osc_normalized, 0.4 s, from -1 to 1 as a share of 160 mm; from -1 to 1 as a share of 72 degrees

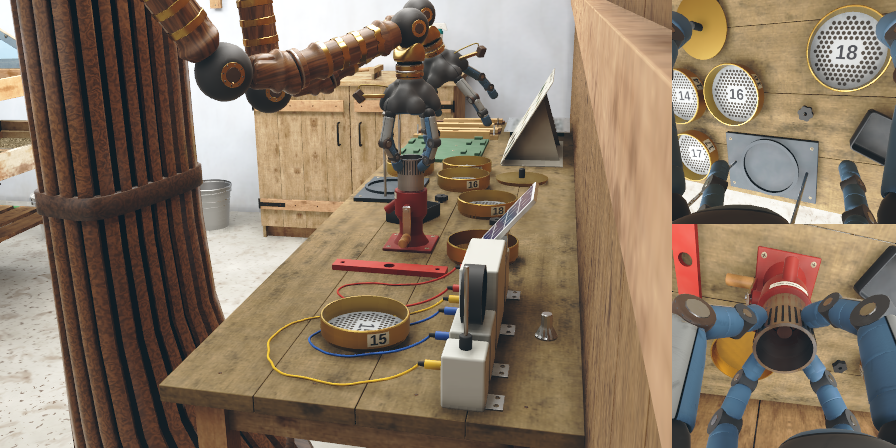R 431 316 194, 0 0 -100, 37 93 0, 52, tips 0 -35 179, 36 -1 178, -1 37 179, -36 -1 178. L 414 672 238, 27 34 -90, 81 -58 2, 195, tips 0 110 179, 110 0 179, 0 -110 179, -110 0 179. Camera 1098 -1181 555, -48 83 -29, 87 49 -4

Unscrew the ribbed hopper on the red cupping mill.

[0.002, 0.000, 0.000, 0.004, 0.001, 0.626, 0.62, 0.000, 0.000, 0.000, 0.000, 0.000, 0.000, 0.000, 0.000, 0.000, 0.000, 0.000, 0.000, -0.001, 0.000, 0.000, 0.000, 0.000, 0.000, -1.00, 0.000, 0.000, 0.000, 0.000, 0.000, 0.000, 0.000, 0.000, 0.000, 0.000, 0.000, 0.000]
